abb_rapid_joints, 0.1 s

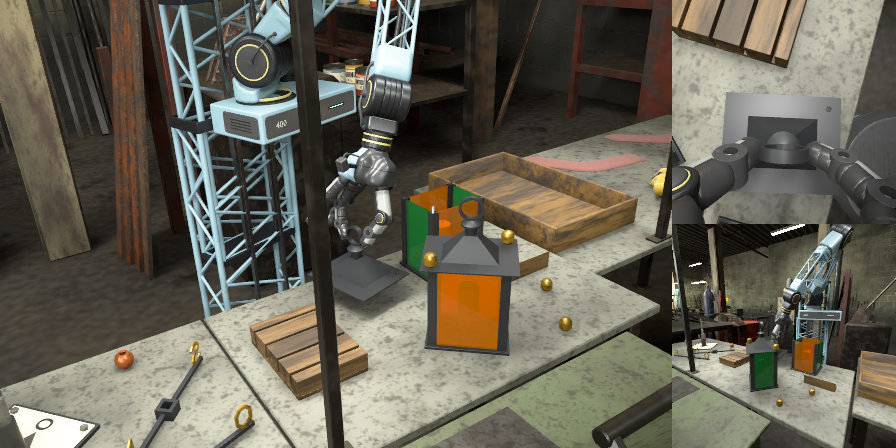R joints -27 44 -47 127 29 20 146, 550 -212 927, -3 -37 -93, -100 6 1, 36, tips 0 -31 176, 30 105 171, 0 28 178, -30 105 171. Torso joints 567. Base. Camera 1318 -1059 1486, -63 65 -42, 74 67 -6
MoveAbsJ [-26.5,44.2,-47.0,126.6,28.6,19.6,146.0], vmax, fine, tool0;
g_MoveTo 36.2;
Set_thumb [0.0,-31.2,175.6];
Set_index [30.3,105.4,171.4];
Set_middle [0.0,28.3,177.8];
Set_ring [-30.3,105.1,171.5];
Set_torso [567.4];
Set_base [0.0,0.0,0.0];

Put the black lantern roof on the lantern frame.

MoveAbsJ [-28.6,38.0,-50.1,128.2,23.8,20.8,140.5], vmax, fine, tool0;
g_MoveTo 21.7;
Set_thumb [0.0,-7.6,167.5];
Set_index [30.3,100.6,173.8];
Set_middle [0.0,-7.8,162.7];
Set_ring [-30.3,98.8,174.6];
Set_base [-0.1,0.0,0.0];
